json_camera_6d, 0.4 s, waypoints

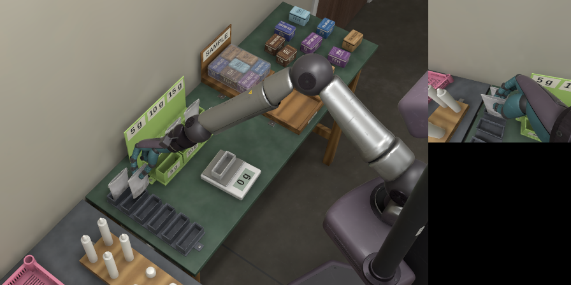R -215 87 1585, -36 86 36, -80 -49 34, 4, tips 15 37 124, 24 56 126, 7 56 125, -10 40 59, -21 39 54. Base. Camera 1497, 0 -59 -81
{"arm": {"position": [-0.215, 0.087, 1.585], "rotation": [-0.473, 0.167, -0.865, -0.803, -0.487, 0.345], "gripper": 0.004, "thumb": [0.015, 0.037, 0.124], "index": [0.024, 0.056, 0.126], "middle": [0.007, 0.056, 0.125], "ring": [-0.010, 0.040, 0.059], "little": [-0.021, 0.039, 0.054]}, "base": [0.000, 0.000, 0.000]}

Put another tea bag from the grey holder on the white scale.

{"arm": {"position": [-0.114, 0.073, 1.582], "rotation": [-0.462, 0.172, -0.870, -0.812, -0.477, 0.337], "gripper": 0.000, "thumb": [0.016, 0.044, 0.122], "index": [0.023, 0.052, 0.124], "middle": [0.006, 0.053, 0.123], "ring": [-0.010, 0.041, 0.058], "little": [-0.021, 0.040, 0.053]}, "base": [0.000, 0.000, 0.000]}
